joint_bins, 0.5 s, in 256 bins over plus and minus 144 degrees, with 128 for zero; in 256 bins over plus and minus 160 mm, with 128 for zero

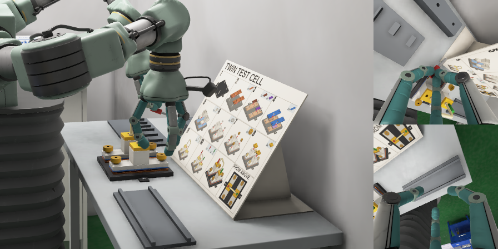R joints 123 78 -108 120 -120 122 -32, 361 -411 170, 1 0 -100, -86 -52 0, 55, tips 0 -36 146, 31 18 147, -31 17 147. L joints 119 20 -117 119 -113 68 61, 474 31 138, 33 -12 -94, 88 -31 35, 4, tips 0 6 144, 11 -5 146, -10 -4 146. Torso joints 338. Base. Camera 10 -1537 535, 32 91 -27, 95 -32 4

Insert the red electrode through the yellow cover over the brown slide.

128 128 128 128 128 128 128 99 128 128 128 128 128 128 128 128 128 125 125 132 114 148 140 136 0 128 128 128 128 128 128 128 128 128 128 128 128 128
